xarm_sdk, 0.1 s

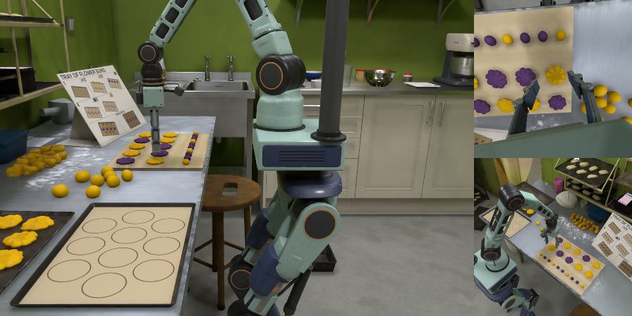R 406 -120 75, 0 0 -100, -19 98 0, 72. Base. Camera 168 1157 419, -1 -96 -29, -100 1 1
arm.set_servo_cartesian([406.3, -120.5, 74.6, -179.8, -0.1, -168.8])
arm.set_gripper_position(444)
base.move(0.0, 0.0, 0.0)

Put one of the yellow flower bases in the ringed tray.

arm.set_servo_cartesian([411.4, -116.4, 73.0, -179.8, 0.5, -168.8])
base.move(-0.1, 0.1, 0.0)
